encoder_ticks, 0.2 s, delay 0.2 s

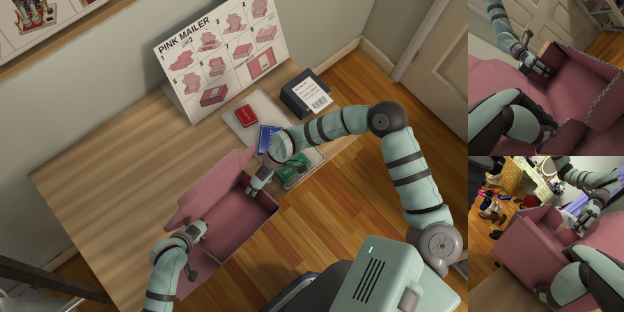R joints 114 47 -127 94 -4 34 72, 492 -59 889, -1 11 -99, -5 99 11, 13, tips 13 30 102, 18 55 104, 4 56 105. L joints 52 62 -36 111 108 -71 -13, 497 160 938, 19 -5 -98, -20 98 -9, 0, tips 11 -35 104, 18 -40 105, 3 -41 105. Torso joints 219. Base. Camera 217 257 2222, 28 -23 -93, -64 -77 0
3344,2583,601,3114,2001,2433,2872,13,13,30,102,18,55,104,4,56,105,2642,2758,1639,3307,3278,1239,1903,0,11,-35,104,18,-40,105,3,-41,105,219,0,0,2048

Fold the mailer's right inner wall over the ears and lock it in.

3278,2636,662,3112,2008,2466,2799,0,16,52,92,17,35,96,4,44,100,2641,2756,1638,3305,3277,1239,1902,0,14,-49,99,17,-32,101,4,-37,103,219,0,0,2048
